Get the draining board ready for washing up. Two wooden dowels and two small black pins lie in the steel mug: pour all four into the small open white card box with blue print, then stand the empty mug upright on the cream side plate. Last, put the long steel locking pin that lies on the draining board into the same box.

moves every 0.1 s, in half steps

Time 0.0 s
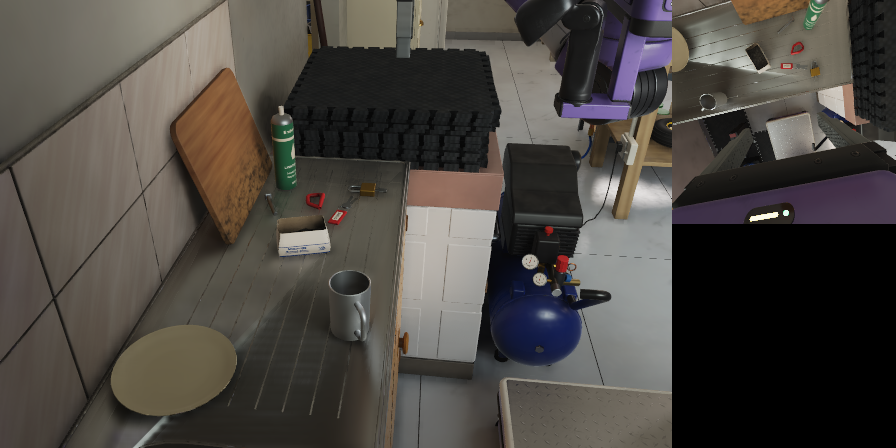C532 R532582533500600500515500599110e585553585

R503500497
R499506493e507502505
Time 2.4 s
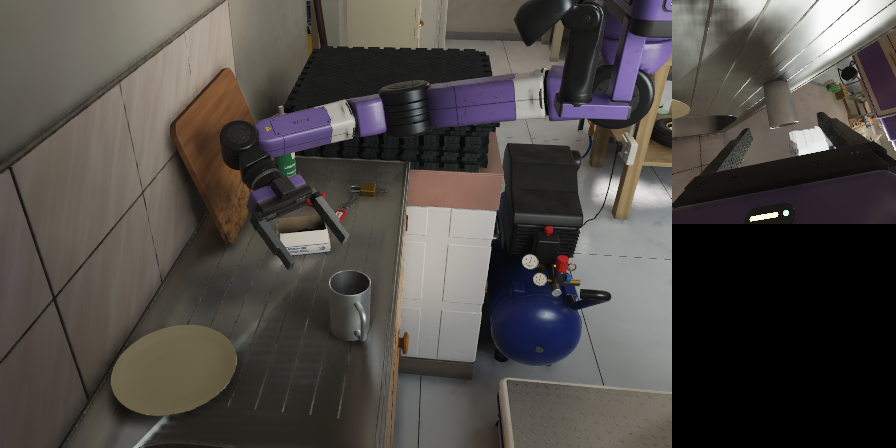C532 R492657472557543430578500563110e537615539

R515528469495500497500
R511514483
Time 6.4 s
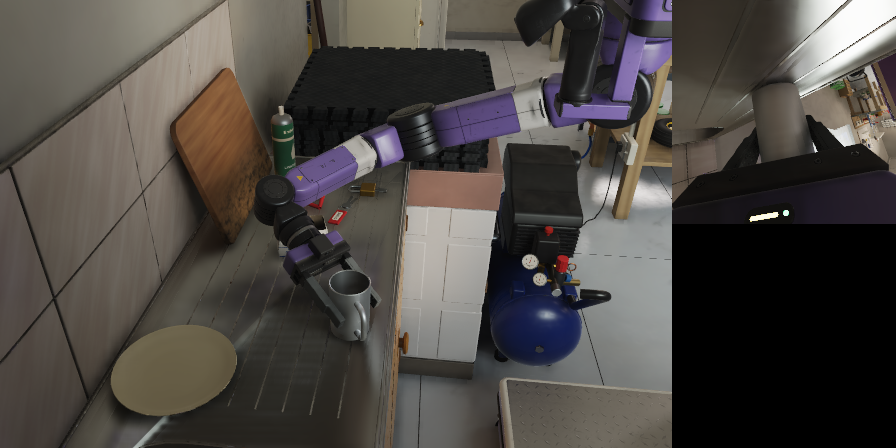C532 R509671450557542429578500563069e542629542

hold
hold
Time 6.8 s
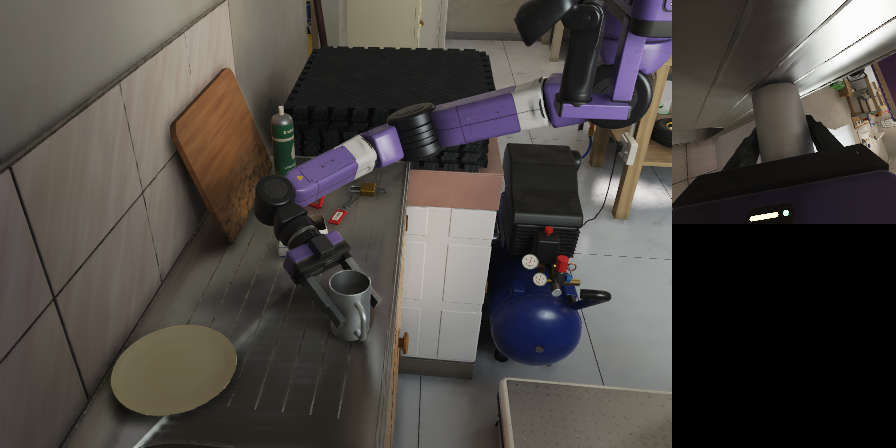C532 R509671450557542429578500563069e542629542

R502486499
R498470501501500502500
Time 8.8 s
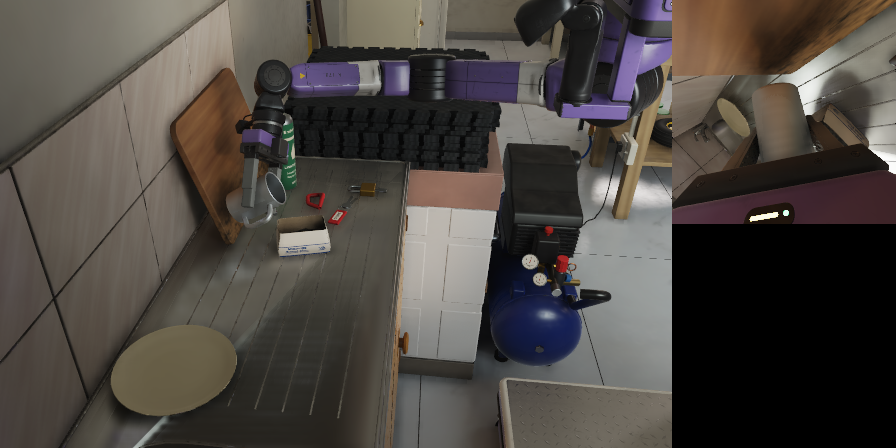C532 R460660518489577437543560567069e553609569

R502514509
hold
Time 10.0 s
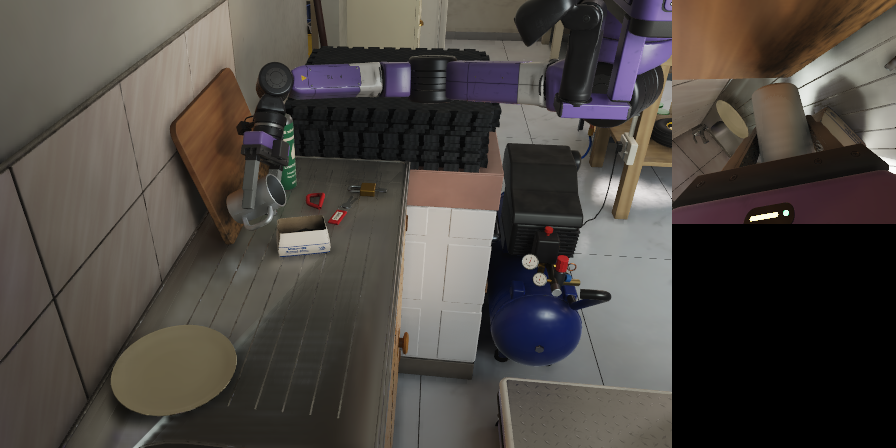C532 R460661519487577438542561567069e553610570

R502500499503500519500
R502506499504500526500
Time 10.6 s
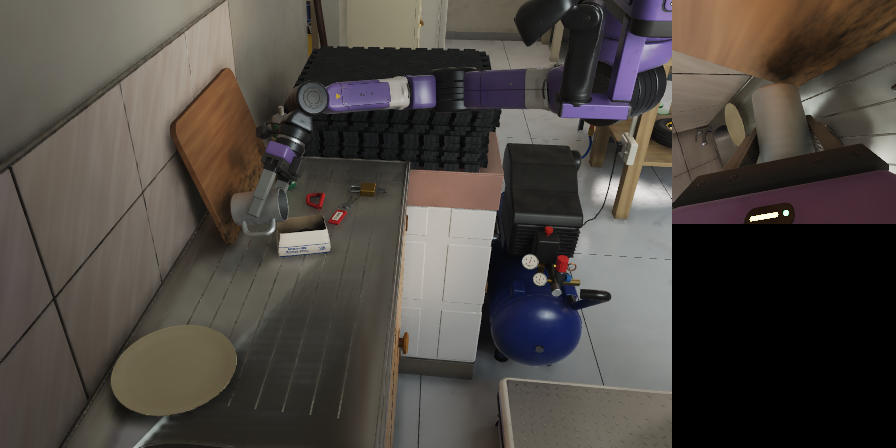C532 R460667519458570442517569570069e571623582

R506502498504500533500
R506496498505500530500
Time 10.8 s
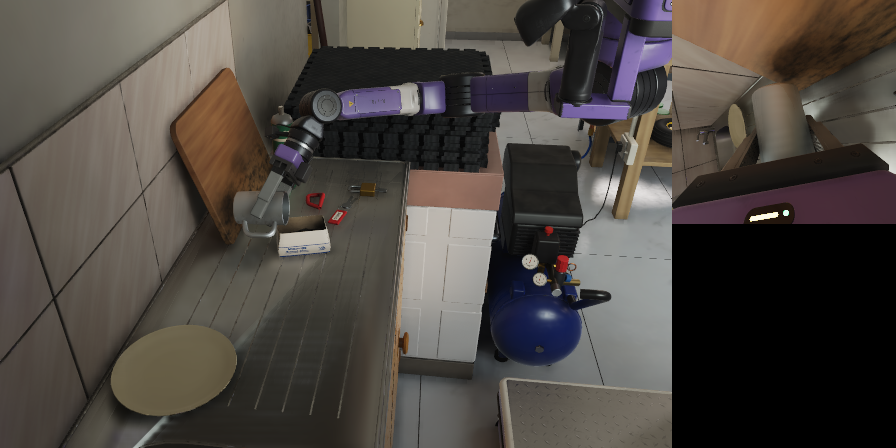C532 R460667519452566443511569571069e573625583

R507496496504500526500
R506496498502500521500
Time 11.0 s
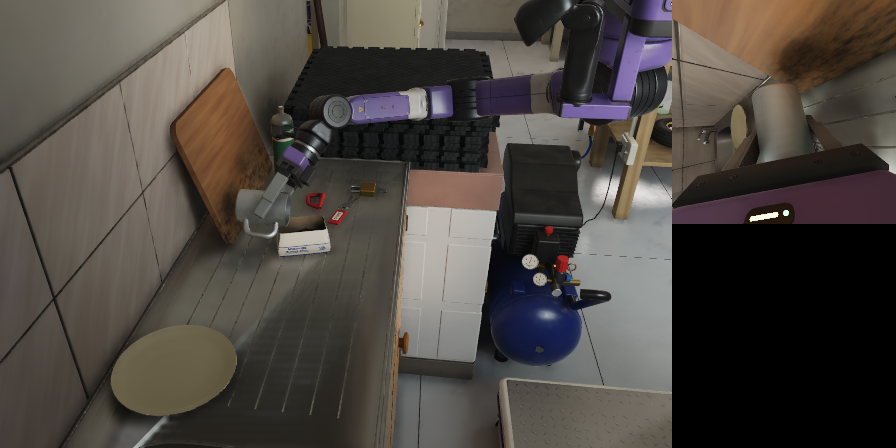C532 R461666519446562444504569572069e578628585

R505496496503500519500
R505496496501500517500
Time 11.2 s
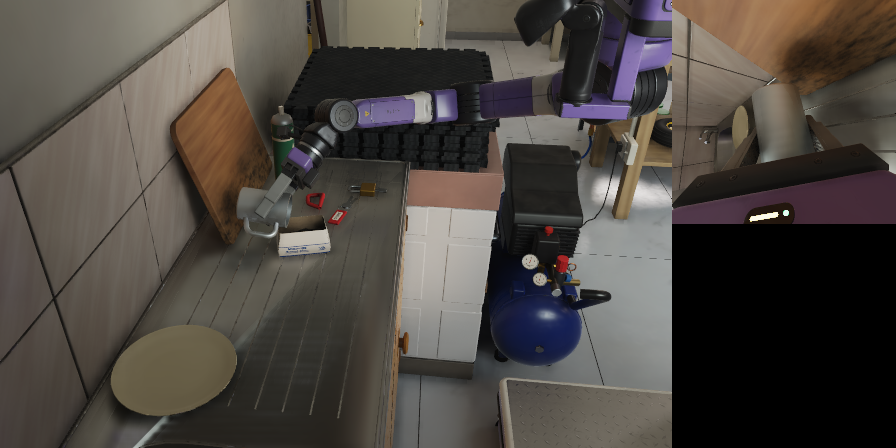C532 R461666519441559444499569573069e581630586

R506496498500500516500
R506494498502500514500
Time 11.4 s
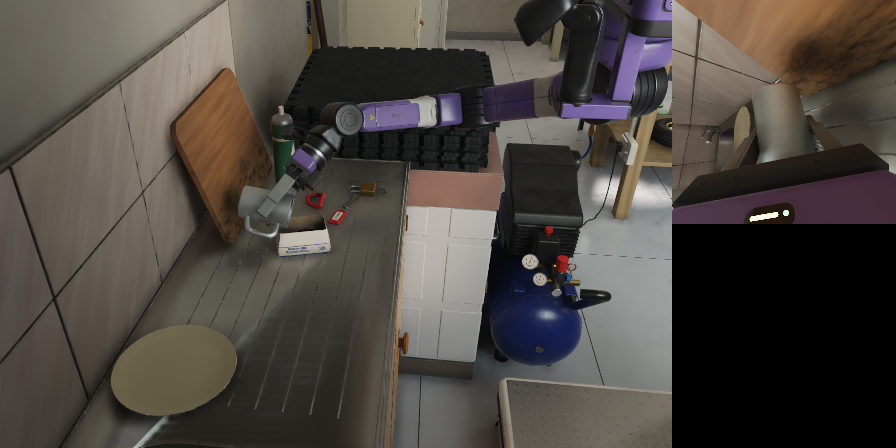C532 R461665519438555444495569573069e583633586

R506496498503500516500
R507494496503500516500
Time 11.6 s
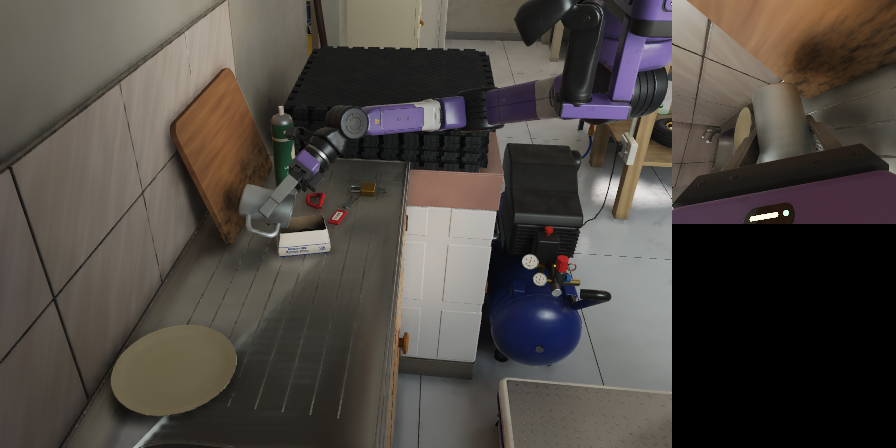C532 R462665519435552445491567574069e586635586

R506494495502500514500
R505494496502500514500
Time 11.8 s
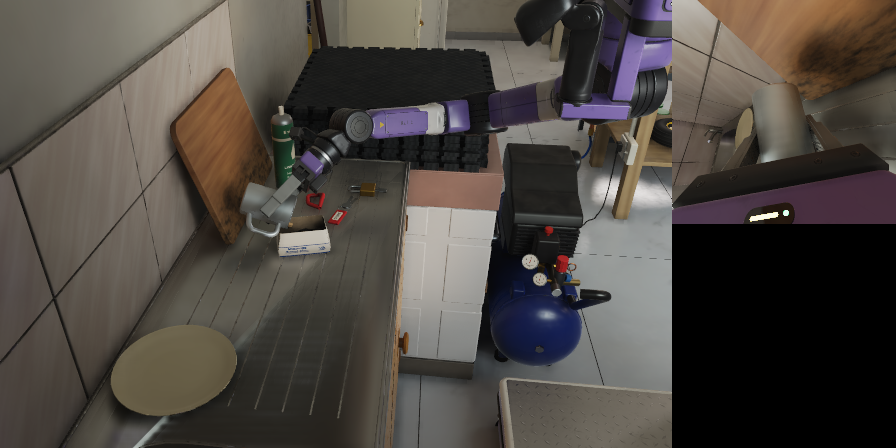C532 R462664519431548445487566574069e589638586

R506494498503500516500
R507494496503500516500
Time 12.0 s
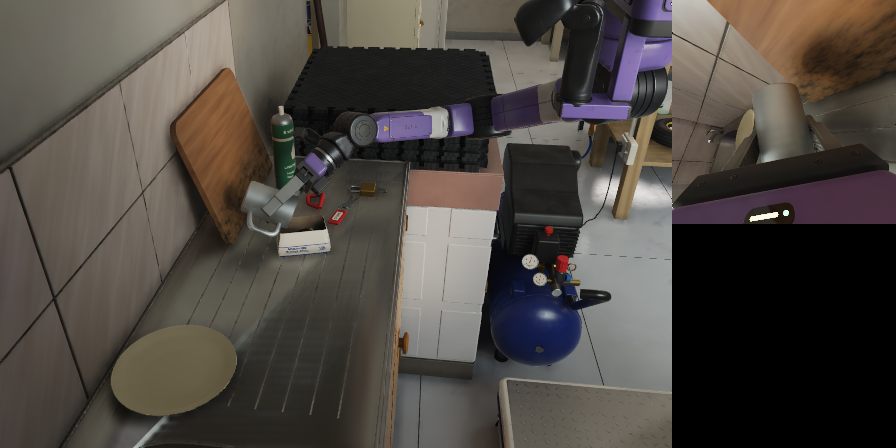C532 R463664519429545446484564575069e590639586

R507494496502500514500
R507494496502500514500
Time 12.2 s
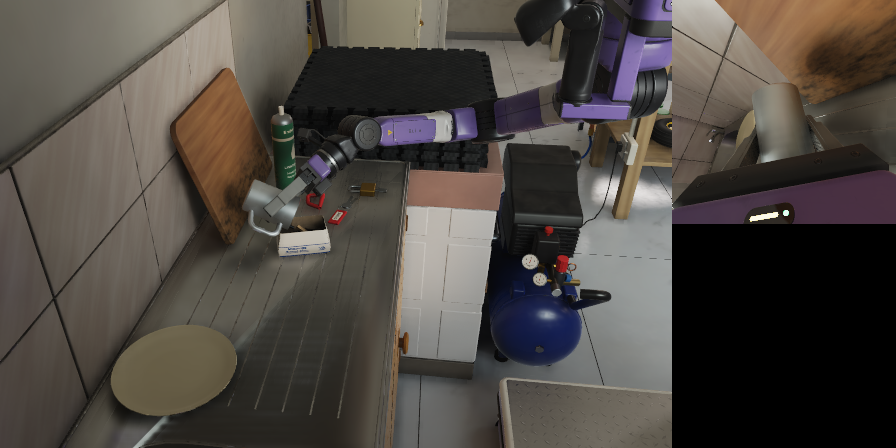C532 R463663519427541446480563575069e592642585

R507492496501500517500
R506494495501500517500
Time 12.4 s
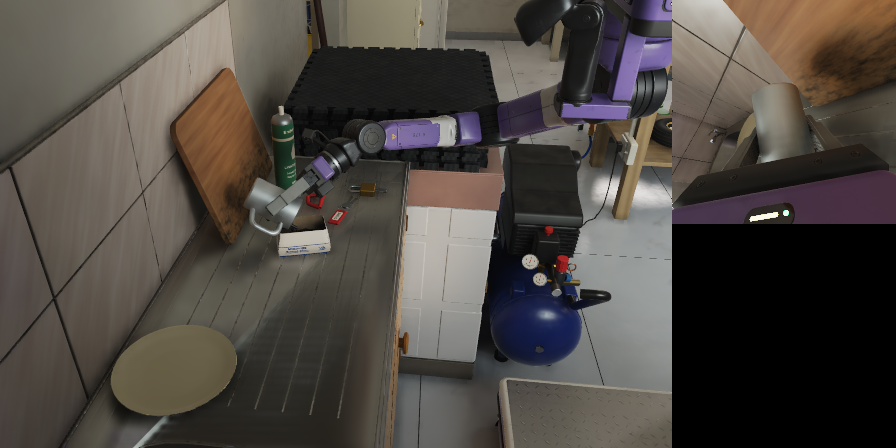C532 R464663519424537446476561575069e595644585

R507494496503500516500
R509492495503500516500
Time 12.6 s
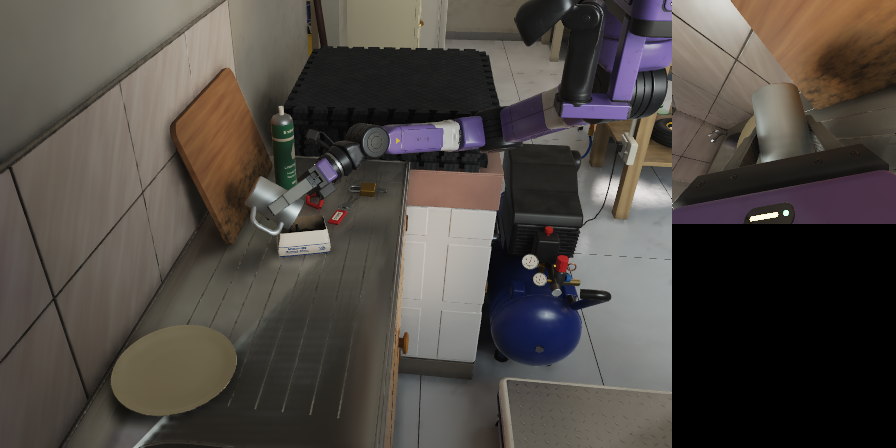C532 R464662519422533446472559576069e597647584

R508494494502500514500
R506496495502500512500
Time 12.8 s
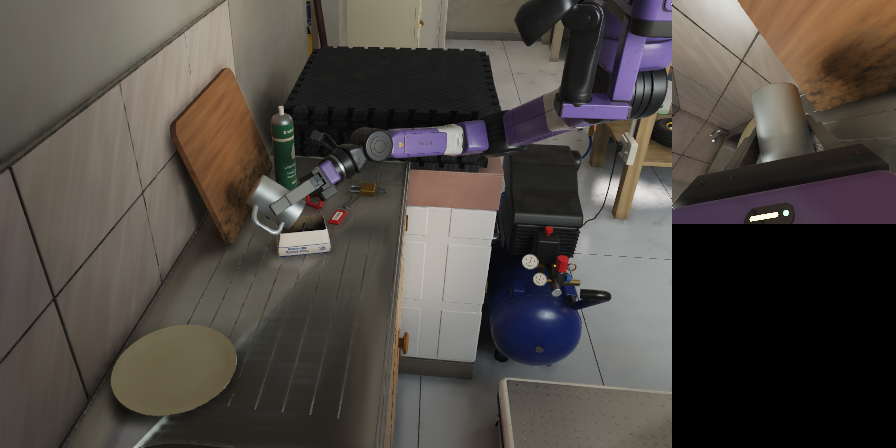C532 R465662519421529446469557576069e599649583

hold
hold
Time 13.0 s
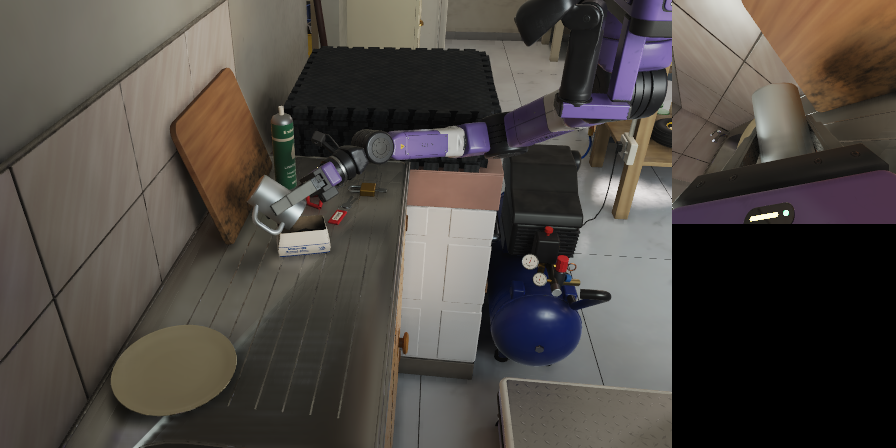C532 R465662519420528447468556576069e600650583

hold
hold
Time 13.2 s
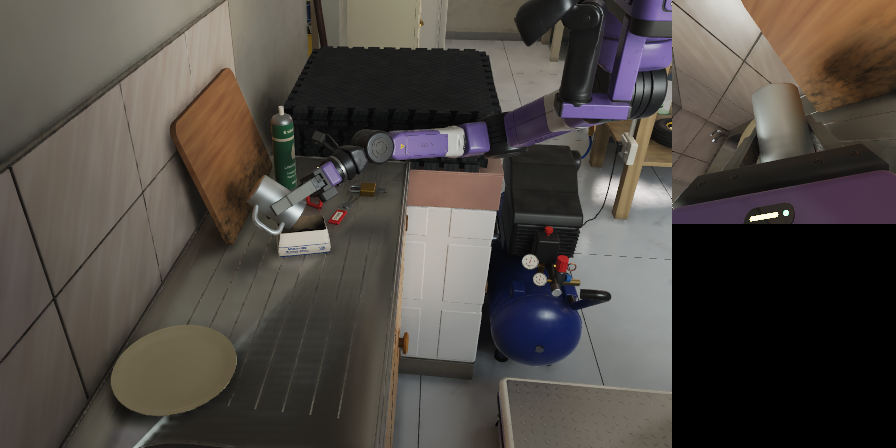C532 R465662519420528447468556576069e600650583

R502486493
R500472487497500500500
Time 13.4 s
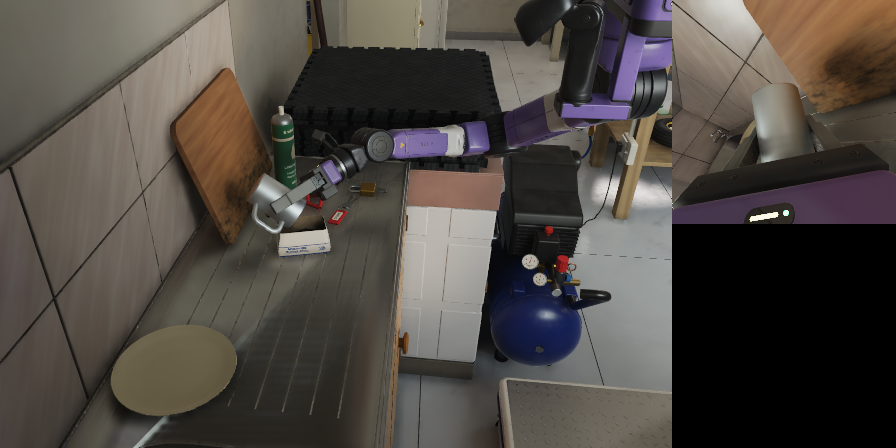C532 R465660518420528446469556576069e600650583

R494466474491504492500
R486464459483508483500
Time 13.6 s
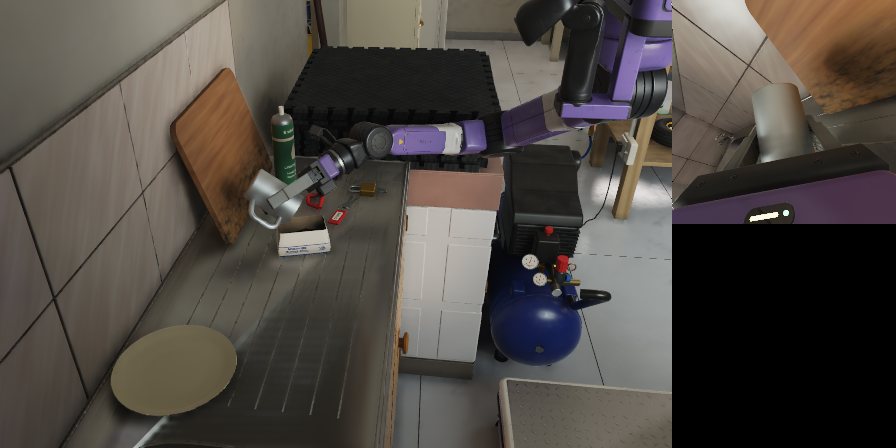C532 R464656515421529447473562574069e597649583

R484468450475512474500
R483474446469514469500
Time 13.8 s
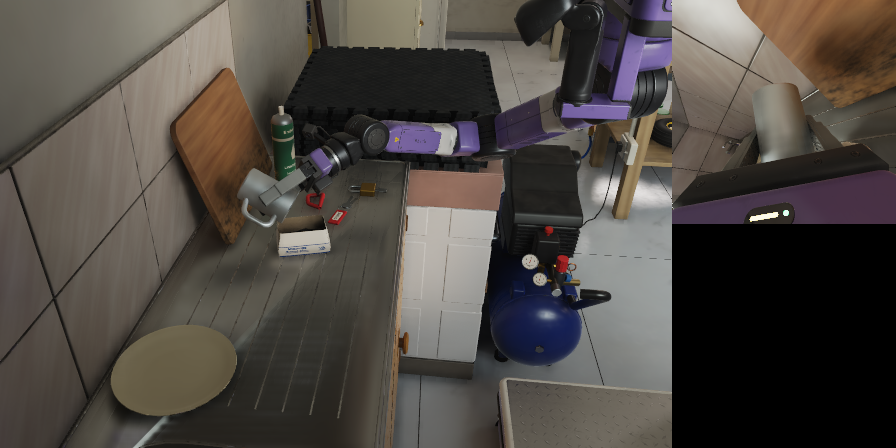C532 R461653510421532447484572568069e592650580

R482482445464516467500
R482486442463516466500
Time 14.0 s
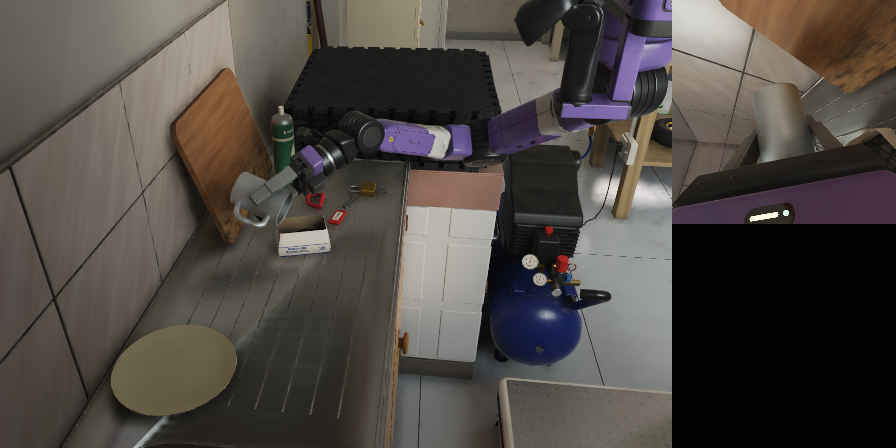C532 R459651502423536447502584555069e584652574

R481488440465516464500
R480488436465516464500
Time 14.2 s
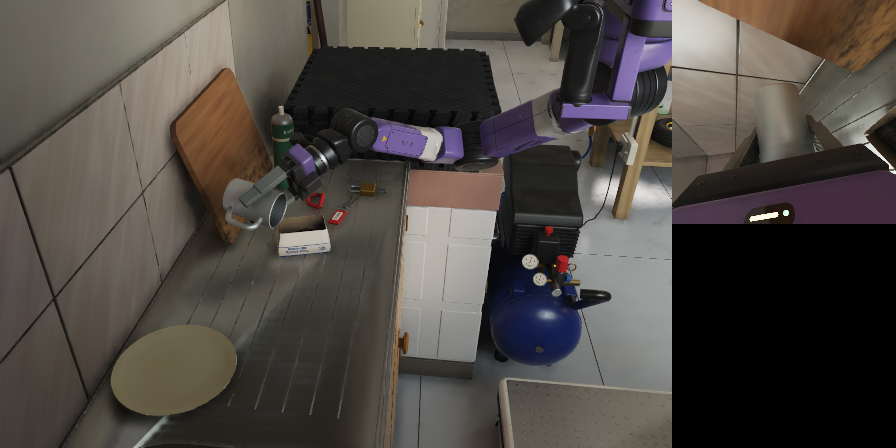C532 R457650497425539447513588546069e581651572

R479490432464516467500
R478492430464516467500
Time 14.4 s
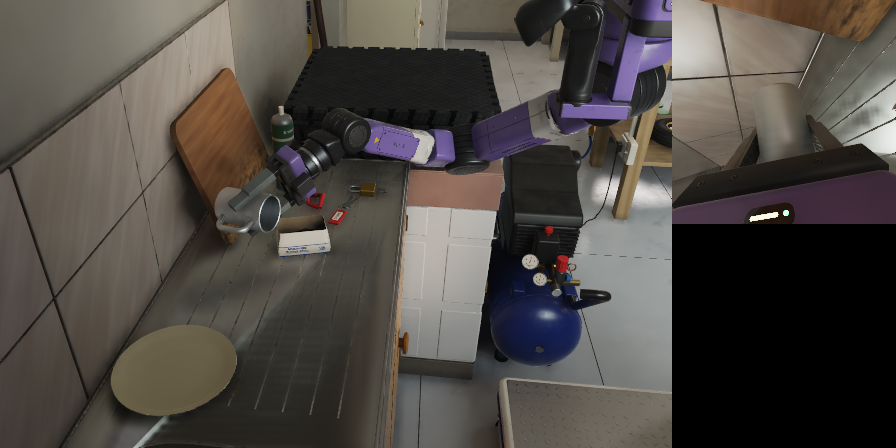C532 R454649490427542446528591532069e574651567

R476494428466516466500
R475496427465516464500
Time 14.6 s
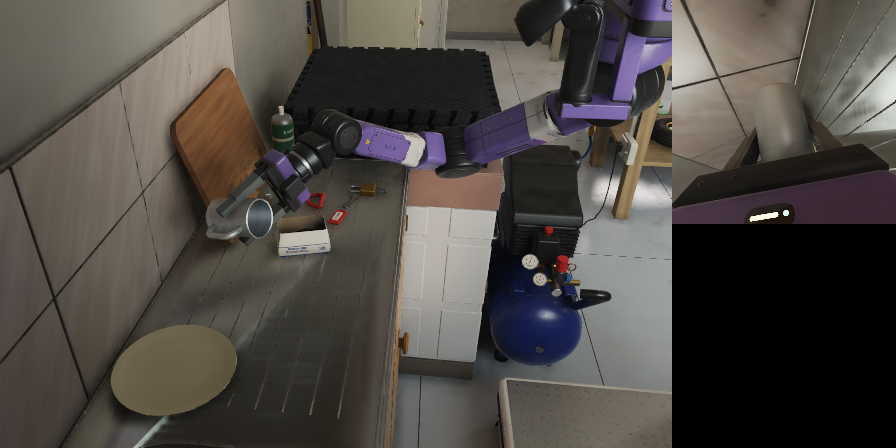C532 R451649482430544444542589518069e568650562

R475498424463516466500
R475498424464516467500
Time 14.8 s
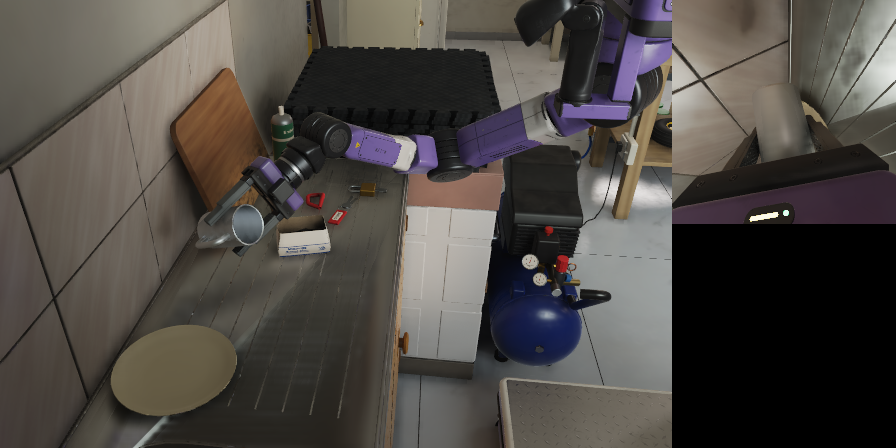C532 R448648473433546442555584502069e562649556

R475500424466516466500
R475502424466516466500
